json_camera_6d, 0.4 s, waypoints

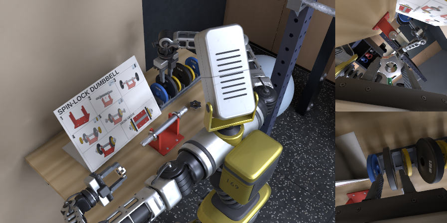R -7 -157 1612, 0 67 74, 68 -55 49, 39. L -174 218 1285, 67 -55 50, -41 -83 -37, 51. Base. Camera 1228, 0 -67 -75
{"right": {"position": [-0.007, -0.157, 1.612], "rotation": [-0.737, -0.504, 0.451, 0.676, -0.548, 0.493], "gripper": 0.039}, "left": {"position": [-0.174, 0.218, 1.285], "rotation": [-0.616, -0.045, 0.786, -0.410, -0.834, -0.369], "gripper": 0.051}, "base": [0.000, 0.000, 0.000]}

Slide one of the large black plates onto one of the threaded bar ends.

{"right": {"position": [-0.006, -0.151, 1.617], "rotation": [-0.740, -0.504, 0.447, 0.673, -0.550, 0.494], "gripper": 0.039}, "left": {"position": [-0.174, 0.217, 1.285], "rotation": [-0.616, -0.046, 0.786, -0.410, -0.833, -0.370], "gripper": 0.041}, "base": [0.000, 0.000, 0.000]}
